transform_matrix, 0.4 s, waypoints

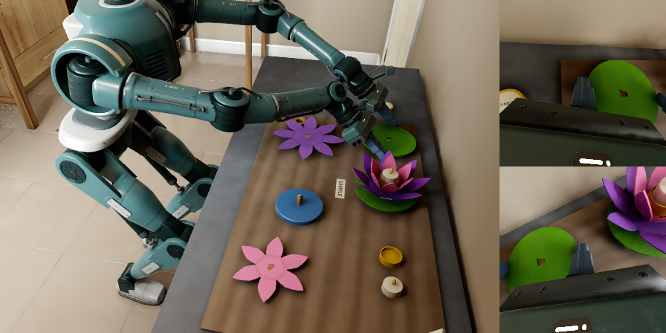R 725 -25 770, 73 -19 -65, -25 -97 0, 0. L 762 133 771, 75 -18 -64, -24 -97 0, 0. Base. Camera 581 -957 1472, -17 74 -65, 97 22 -1
right matrix: 0.634 -0.246 0.733 0.725 -0.158 -0.969 -0.189 -0.025 0.757 0.004 -0.653 0.770; gripper: 0.000
left matrix: 0.619 -0.238 0.748 0.762 -0.154 -0.971 -0.182 0.133 0.770 -0.002 -0.638 0.771; gripper: 0.000
base: 0.000 0.000 0.000

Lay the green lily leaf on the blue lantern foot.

right matrix: 0.632 -0.245 0.735 0.728 -0.157 -0.970 -0.188 -0.016 0.759 0.004 -0.652 0.771
left matrix: 0.620 -0.239 0.747 0.760 -0.154 -0.971 -0.184 0.124 0.770 -0.001 -0.638 0.772
